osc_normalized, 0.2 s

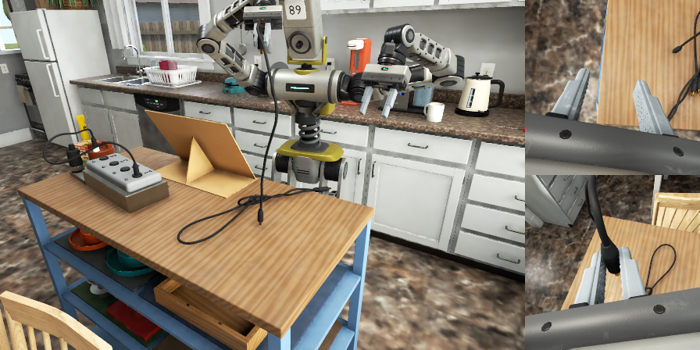R 469 16 1419, 74 27 -61, 34 -94 0, 17. L 462 338 1246, 55 -14 -83, -25 -97 0, 50. Base. Camera 1382 473 1471, -81 -41 -41, -44 90 -3

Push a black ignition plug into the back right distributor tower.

[0.000, 0.000, 0.000, 0.000, 0.000, 0.000, 1.00, 0.000, 0.000, 0.000, 0.000, 0.000, 0.000, 0.08, 0.000, 0.000, 0.000]
